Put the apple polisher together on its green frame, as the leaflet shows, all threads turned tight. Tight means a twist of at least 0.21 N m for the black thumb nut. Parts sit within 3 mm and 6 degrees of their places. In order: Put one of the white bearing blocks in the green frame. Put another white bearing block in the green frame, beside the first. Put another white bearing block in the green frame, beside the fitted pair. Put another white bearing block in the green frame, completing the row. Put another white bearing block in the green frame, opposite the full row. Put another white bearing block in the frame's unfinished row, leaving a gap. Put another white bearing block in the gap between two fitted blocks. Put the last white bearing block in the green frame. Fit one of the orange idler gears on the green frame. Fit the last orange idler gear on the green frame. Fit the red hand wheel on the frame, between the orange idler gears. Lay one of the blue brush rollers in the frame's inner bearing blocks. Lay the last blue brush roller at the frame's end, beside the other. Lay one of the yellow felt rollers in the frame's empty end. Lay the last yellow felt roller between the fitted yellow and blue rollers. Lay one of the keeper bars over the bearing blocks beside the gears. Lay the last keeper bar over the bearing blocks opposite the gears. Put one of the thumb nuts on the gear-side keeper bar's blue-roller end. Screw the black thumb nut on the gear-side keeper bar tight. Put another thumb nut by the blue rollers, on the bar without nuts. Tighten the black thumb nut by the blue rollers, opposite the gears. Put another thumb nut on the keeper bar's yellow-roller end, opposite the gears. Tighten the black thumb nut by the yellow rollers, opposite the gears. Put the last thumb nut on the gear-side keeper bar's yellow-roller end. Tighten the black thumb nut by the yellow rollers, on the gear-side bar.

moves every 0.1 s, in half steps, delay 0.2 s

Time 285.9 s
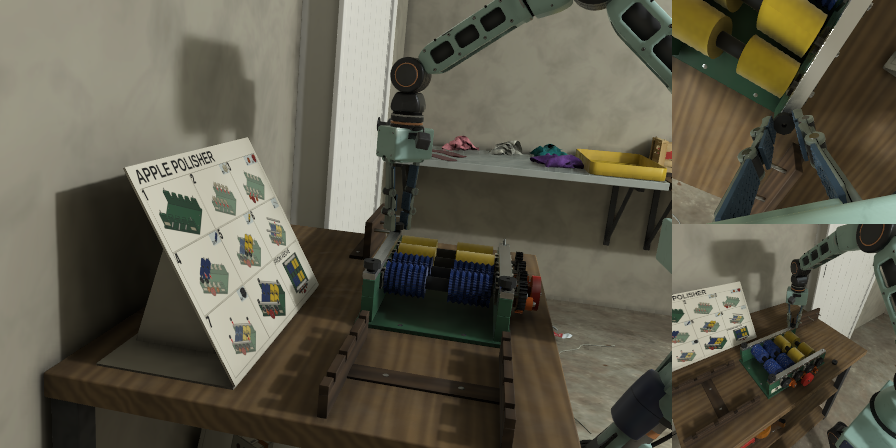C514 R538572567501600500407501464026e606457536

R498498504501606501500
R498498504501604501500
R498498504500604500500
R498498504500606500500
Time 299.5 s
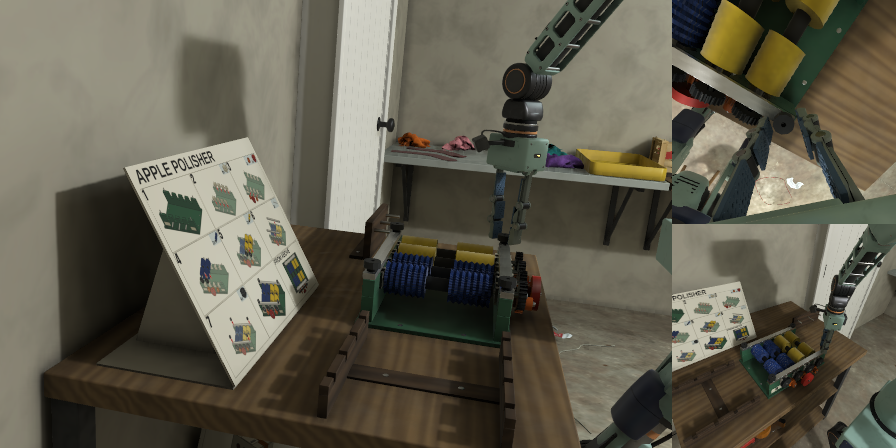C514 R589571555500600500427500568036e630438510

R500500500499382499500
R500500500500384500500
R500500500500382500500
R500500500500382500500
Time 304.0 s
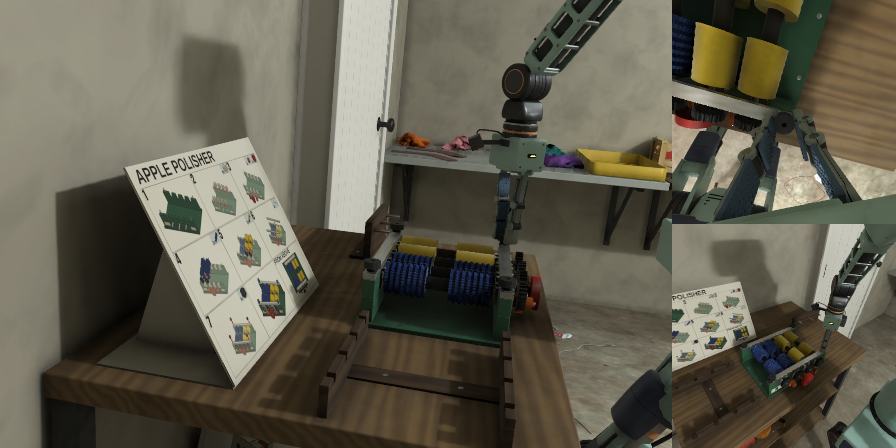C514 R589572555500600500489500599026e625440503

R501498501500620500500
R501498501500610500510e459536445
R500498500500568500500
R499500499500522500500
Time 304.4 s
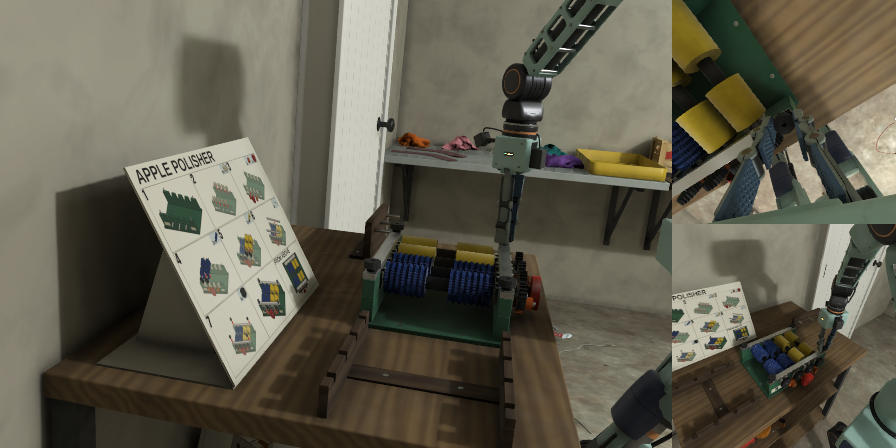C514 R589572555500600500570500571027e618446493

hold
R500502500500492500500
R500502500500452500500
R501500501501410499500
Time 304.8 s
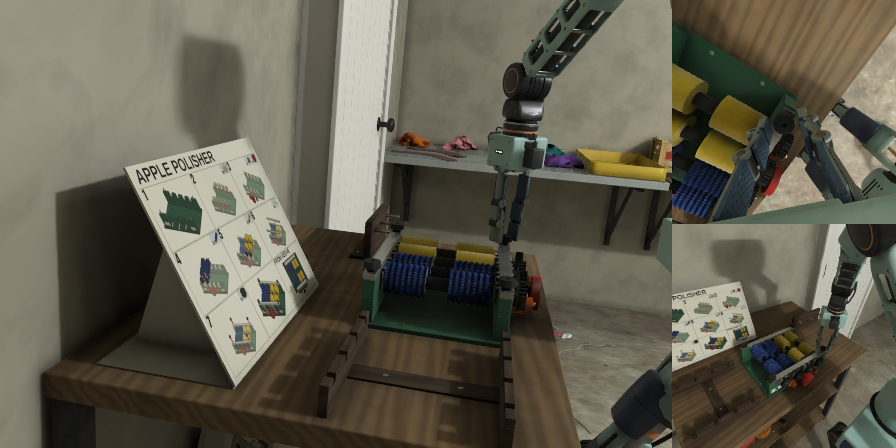C514 R589571555500600500583500556036e616447491

R501498501501390499500
R500500500500386500500
R500500500500386500500
R500500500500386500500
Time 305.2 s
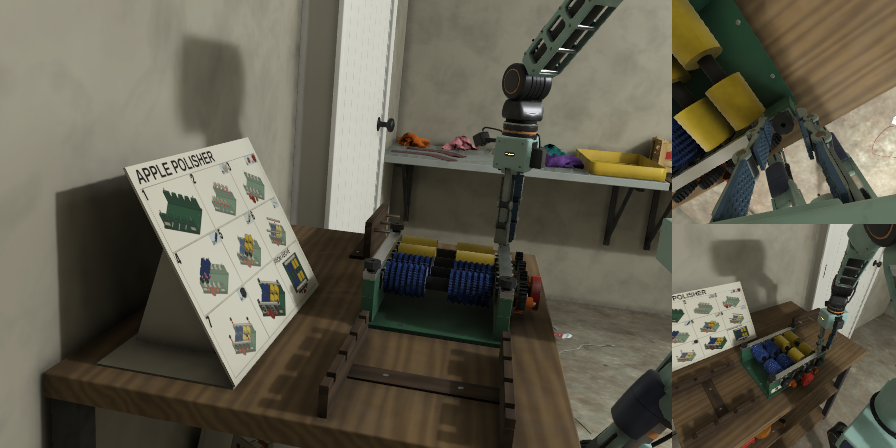C514 R589571555500600500530500595036e622442500

R500500500500388500500
R500500500501386499500
R500500500501388499500
R501500499500386500500
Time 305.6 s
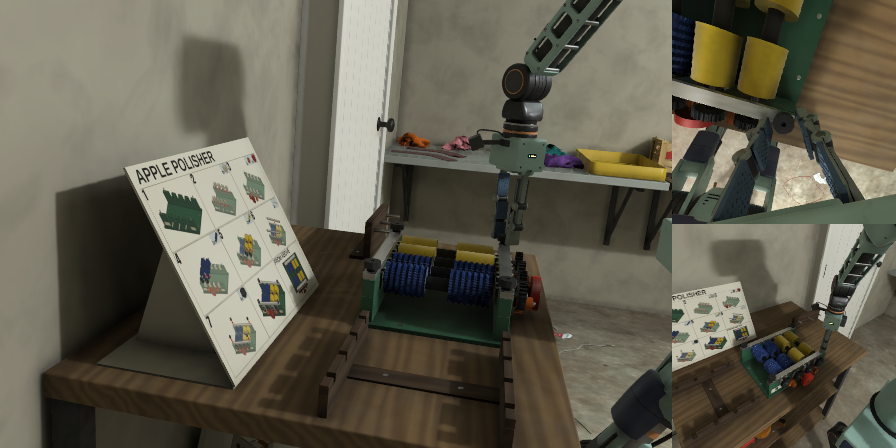C514 R589572555500600500448500585036e628438508

R500500500500386500500
R500500500500386500500
R500500500500386500500
R500500500500388500500
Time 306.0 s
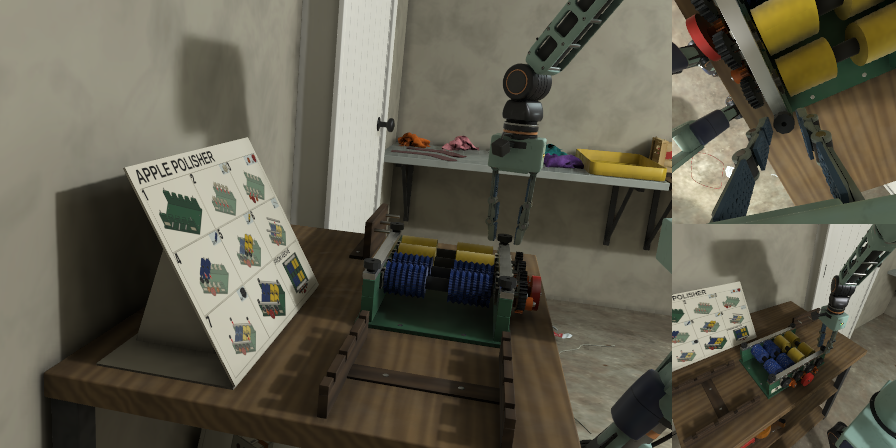C514 R589572555500600500401500516036e632437514

R500500500501386499500
R500500500501384499500
R500500500500386500500
R500500500500386500500
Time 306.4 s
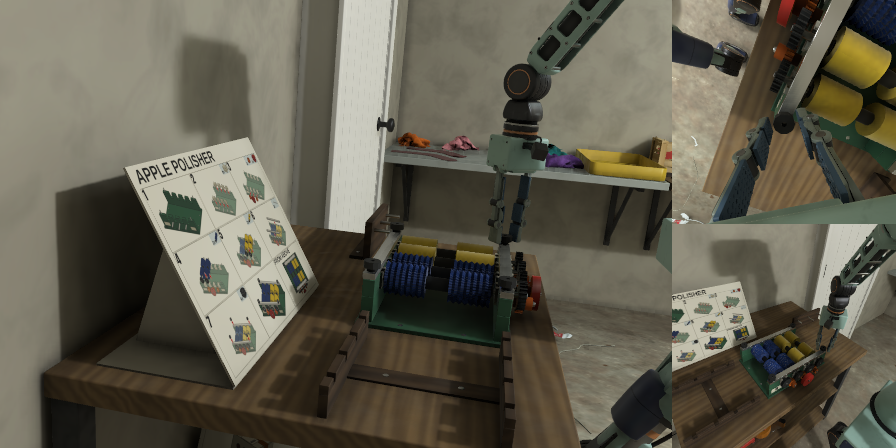C514 R589572555500600501423500436036e634436518

R501500499500388500500e507500507
R501500499501384499500
R500500500501386499500
R500500500500388500500
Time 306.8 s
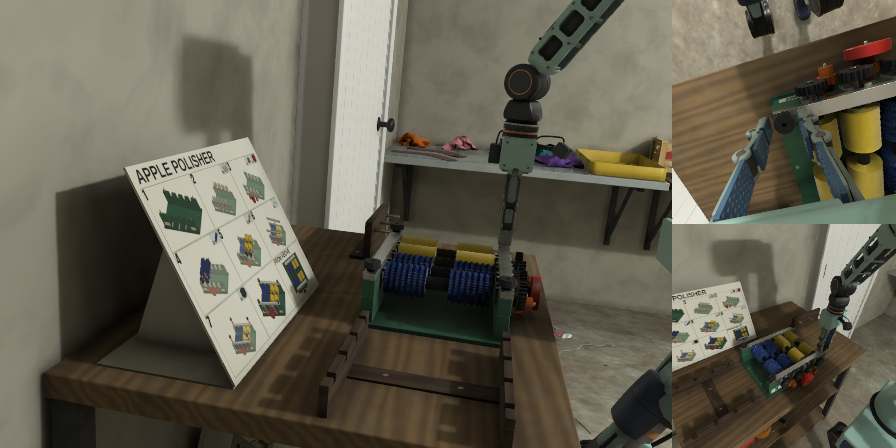C514 R589572555500600500498500400036e636436521

R500500500500386500500
R500500500500394500482
R500500500500432500500
R500500500
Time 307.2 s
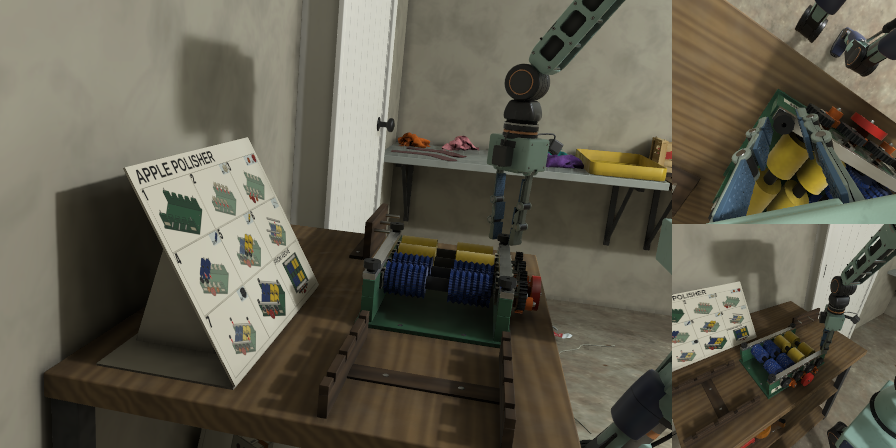C514 R589571555500600500574500433036e638435524

hold
hold
hold
R500500500500548500500
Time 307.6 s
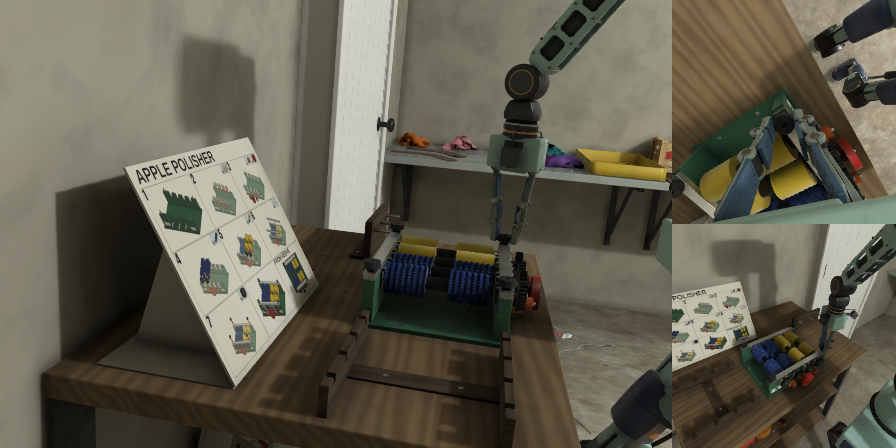C514 R589571555500600500586500448027e638435524

R500500500500596500500
R500500500500616500500
R500500500500616500500
R500500500500616500500
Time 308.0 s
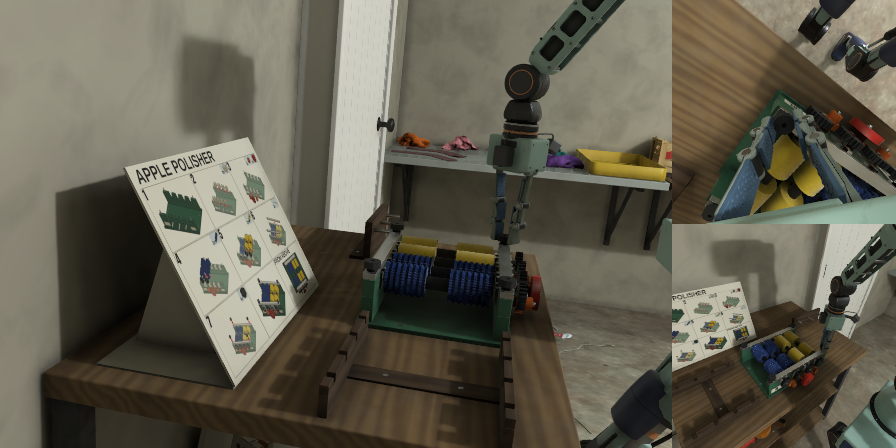C514 R589572555500600500544500410027e637436522

R500500500499616501500
R500500500499616501500
R499500501499616501500
R499500501500616500500
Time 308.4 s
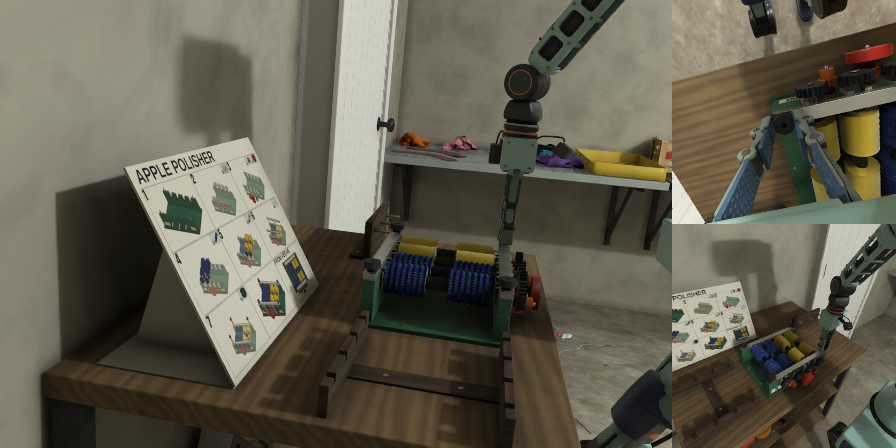C514 R589572555500600500460500409027e635436519

R499500501500616500500
R499500501499616501500e486504475
R500500503499616501500
R500500503500616500500
